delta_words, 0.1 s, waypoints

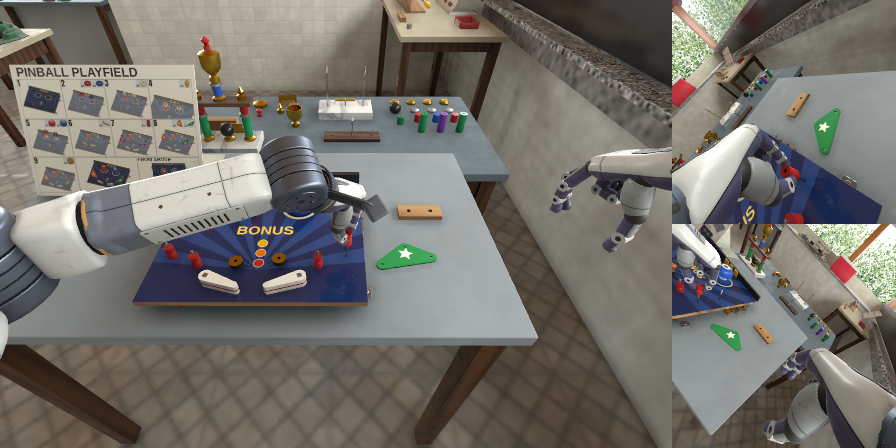R 352 322 338, 0 100 0, -32 0 95, 67, tips 15 5 125, 24 88 126, 6 88 125, -10 40 66, -21 39 60. L 20 421 412, 3 100 3, -50 4 -86, 4, tips 15 -32 124, 16 -57 126, 7 -45 63, -10 -42 56, -22 -42 51. Base. Head -13 44. Camera 1329, 0 70 72, 100 0 0

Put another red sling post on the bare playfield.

R down 1 away 1 ccw 1 open 1t500500500i500501500m500501501r500500500l500500499 L down 25 close 4t501486495i503514495m500500500r500501500l500500500 B500500499 E499500
